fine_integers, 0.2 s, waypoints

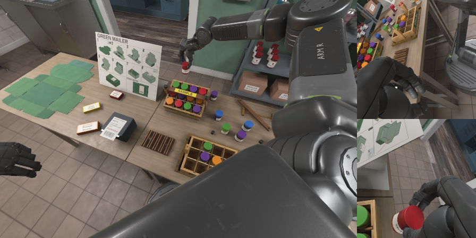R 609 -358 1032, 2 0 -100, 99 13 2, 34, tips 15 21 124, 24 70 126, 6 70 125, -9 41 58, -21 41 53. L 335 319 1047, 0 0 -100, 33 94 0, 10, tips 15 -34 125, 24 -60 125, 6 -59 125, -10 -40 66, -21 -39 59. Base. Head -27 56. Camera 57 -32 1459, 50 -25 -83, -45 -89 0
60900,-35767,103244,20623,23428,197,3379,1509,2144,12446,2430,7018,12553,588,7028,12547,-945,4068,5768,-2137,4050,5303,33471,31936,104715,5318,30957,-38,1041,1496,-3384,12455,2402,-5954,12501,609,-5897,12530,-991,-4036,6589,-2146,-3922,5942,0,0,0,-4717,9770

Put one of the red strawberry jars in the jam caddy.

56746,-33236,105059,22486,21634,157,1895,1619,3994,12043,2294,6056,12349,580,6145,12268,-1046,4156,5595,-2133,4135,5126,33426,31955,104732,5313,30938,-31,1032,1505,-3468,12455,2405,-5959,12500,607,-5891,12532,-992,-4032,6585,-2125,-3920,5926,-26,-1,-2,-4711,9762
